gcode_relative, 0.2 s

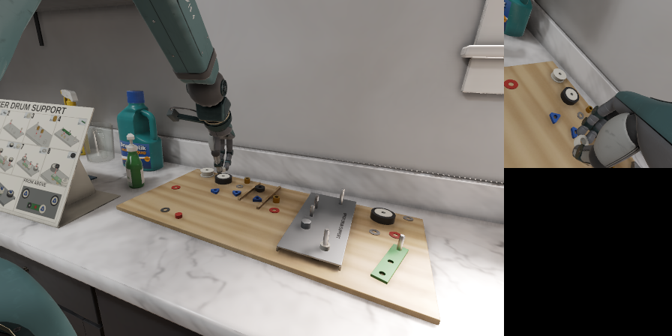R 596 226 125, 0 0 -100, 93 36 0, 12, tips 15 33 124, 23 60 125, 6 60 125. Base. Camera 103 -232 362, 76 55 -34, 60 -80 3

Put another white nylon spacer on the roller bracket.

G91 G1 X28.6 Y-39.7 Z0.1 A0.1 B-0.1 C-4.4 S0.0
